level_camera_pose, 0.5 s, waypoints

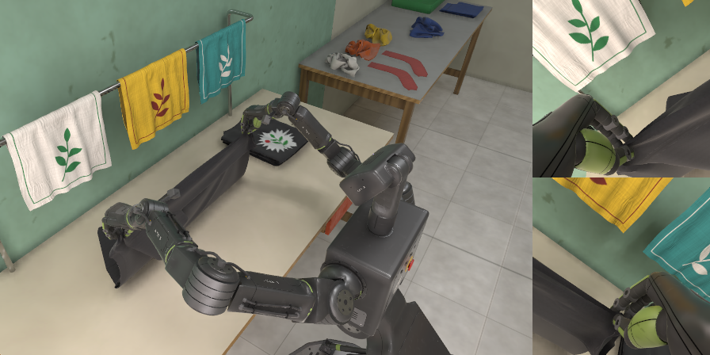R -36 910 1376, -22 97 14, -81 -26 52, 0, tips 16 49 121, 25 59 127, 3 56 126, -12 48 122, -28 50 109. L -367 908 861, -22 97 14, 80 26 -53, 1, tips 16 -36 125, 22 -52 126, 3 -52 125, -13 -48 122, -27 -49 109. Base. Camera 1968, 2 63 77, 100 -3 0
R491727594478597514419474552000t500500500i500500500m500500500r500500500l500500500 L408727465478597514580526447001t500500500i500500500m500500500r500500500l500500500 B500500500

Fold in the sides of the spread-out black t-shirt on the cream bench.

R499735589479597514419474552000t503525485i494474489m501487493 L416735460478597514581526447000t504459478i496523488m501511494
